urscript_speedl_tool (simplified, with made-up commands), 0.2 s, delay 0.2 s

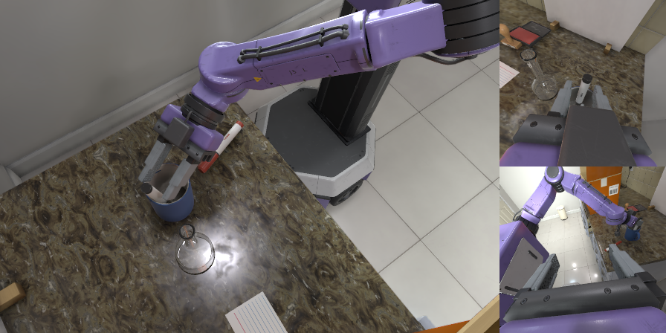R -44 407 740, 48 42 -77, -85 2 -52, 94. L -133 631 277, -52 53 -67, -80 -1 60, 41. Camera 754, 2 90 44, 100 -3 0

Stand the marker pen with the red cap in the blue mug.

right: speedl(in_tool([0.000, 0.000, 0.000, 0.00, 0.00, 0.00]), a=5)
right: rq_move(0)
left: speedl(in_tool([-0.118, 0.007, -0.184, 0.04, -0.46, -0.03]), a=5)
left: rq_move(143)
